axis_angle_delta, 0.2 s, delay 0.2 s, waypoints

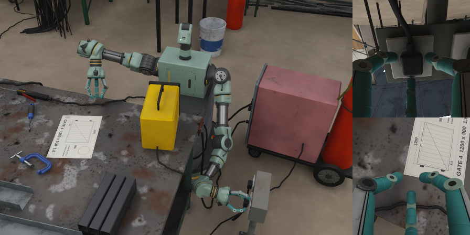R 415 -364 862, 55 18 -81, 3 -98 -20, 34, tips 0 -25 147, 21 12 146, -22 13 147. L 551 472 468, -2 99 -13, -90 -8 -43, 55, tips 0 35 146, 30 -18 147, -32 -18 146. Camera 1711 428 2003, -72 -21 -66, -28 96 1

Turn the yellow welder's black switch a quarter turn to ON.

right position: 0.0 0.1 0.0; gripper: 3.3; thumb: 0.0 0.0 0.0; index: 0.0 0.1 0.0; middle: 0.0 0.0 -0.1
left position: -0.1 -1.9 -0.5; rotation: -0.65 -0.45 0.61 0.5; gripper: 5.5; thumb: 0.0 -0.4 0.1; index: -0.5 0.3 0.0; middle: -0.9 -0.5 0.0
